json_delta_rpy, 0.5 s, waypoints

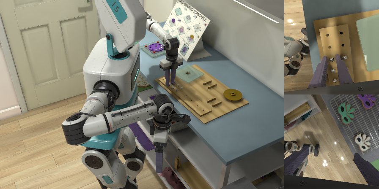R 323 -392 197, 0 0 -100, 0 -100 0, 128. L 276 323 35, -2 -1 -100, 75 66 -2, 23. Base. Camera 428 -1289 1194, -15 78 -61, 98 18 -2

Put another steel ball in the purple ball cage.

{"right": {"position": {"x": 0.0, "y": -0.1, "z": 0.0}}, "left": {"position": {"x": 0.2, "y": -0.1, "z": -0.6}, "rotation": {"roll": 0.0, "pitch": -0.1, "yaw": 0.0}, "grip": 0.00}, "base": {"forward": -0.1, "left": 0.0, "turn_left": 0.0}}
